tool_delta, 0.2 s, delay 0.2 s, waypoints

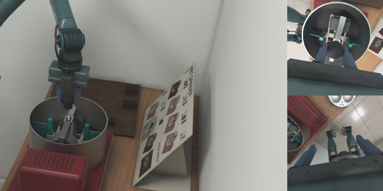R -320 738 903, -1 100 -1, -59 -1 -81, 110. L -121 859 1137, -1 100 2, 99 1 -10, 39. Base. Camera 1907, 7 58 81, 99 -12 0

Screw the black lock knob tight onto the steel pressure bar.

R498499500501500500500 L491504510499500501491 B500500500
